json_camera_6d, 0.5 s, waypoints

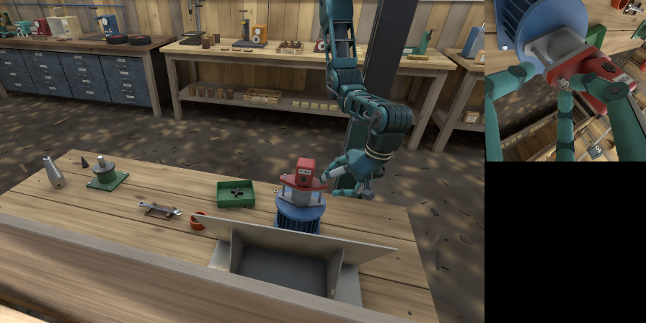R 244 52 771, -57 38 73, -61 -79 -5, 33, tips 0 -46 153, 12 7 153, -12 7 152. Base. Camera 692, -1 -83 -56
{"arm": {"position": [0.244, 0.052, 0.771], "rotation": [-0.557, 0.471, -0.684, -0.605, -0.794, -0.054], "gripper": 0.033, "thumb": [0.000, -0.046, 0.153], "index": [0.012, 0.007, 0.153], "middle": [-0.012, 0.007, 0.152]}, "base": [0.000, 0.000, 0.000]}

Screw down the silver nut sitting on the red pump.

{"arm": {"position": [0.243, 0.048, 0.782], "rotation": [0.492, 0.486, -0.722, -0.633, -0.370, -0.680], "gripper": 0.033, "thumb": [0.000, -0.047, 0.153], "index": [0.012, 0.007, 0.153], "middle": [-0.011, 0.006, 0.152]}, "base": [0.000, 0.000, 0.000]}
